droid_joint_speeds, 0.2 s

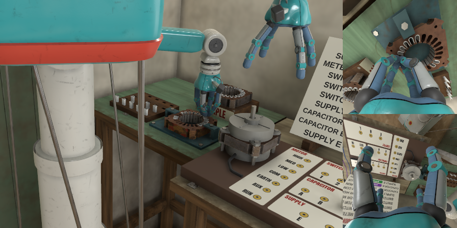R joints 82 22 -80 88 84 -82 -8, 419 -6 322, 0 0 -100, 0 100 0, 126, tips 0 -73 123, 72 0 123, 0 72 123, -72 0 123. L joints 15 18 -7 73 20 -86 51, 423 353 60, 1 0 -100, -70 -71 0, 0, tips 0 5 124, 8 0 124, 0 -7 124, -8 0 124. Torso joints 681. Base. Camera -24 -689 534, 28 87 -40, 96 -28 6

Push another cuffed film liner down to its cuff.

[0.00, 0.00, 0.00, 0.00, 0.00, 0.00, 0.00, 0.00, 0.000, 0.000, 0.000, 0.000, 0.000, 0.000, 0.000, 0.000, 0.000, 0.000, 0.000, 0.000, 0.00, -0.03, -0.01, -0.08, -0.02, 0.08, -0.01, 1.00, 0.000, 0.000, 0.000, 0.000, 0.000, 0.000, 0.000, 0.000, 0.000, 0.000, 0.000, 0.000, 0.000, 0.000, 0.000, 0.00]
